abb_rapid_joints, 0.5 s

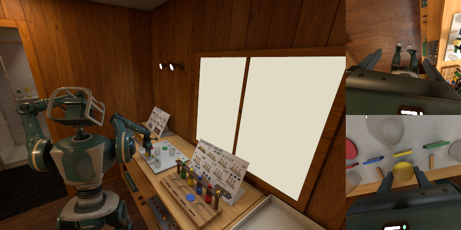R joints 107 -22 134 98 -104 -52 2, 449 -339 73, 0 -1 -100, -92 -38 1, 56. L joints 136 30 -104 94 -50 98 -119, 400 116 435, 0 0 -100, 0 -100 0, 110. Torso joints 467. Base. Camera -795 -366 893, 93 -15 -34, -16 -99 0
T_ROB_R: MoveAbsJ [106.7,-21.7,133.8,98.5,-103.6,-51.5,1.7], vmax, fine, tool0;
T_ROB_R: g_MoveTo 56.3;
T_ROB_L: MoveAbsJ [136.3,30.3,-104.4,94.0,-50.1,97.8,-118.5], vmax, fine, tool0;
T_ROB_L: g_MoveTo 110.0;
Set_torso [466.8];
Set_base [0.0,0.0,0.0];

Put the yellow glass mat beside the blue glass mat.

T_ROB_R: MoveAbsJ [118.0,-22.1,141.3,118.7,-98.7,-44.0,-13.8], vmax, fine, tool0;
T_ROB_R: g_MoveTo 46.4;
Set_base [0.1,0.1,0.0];
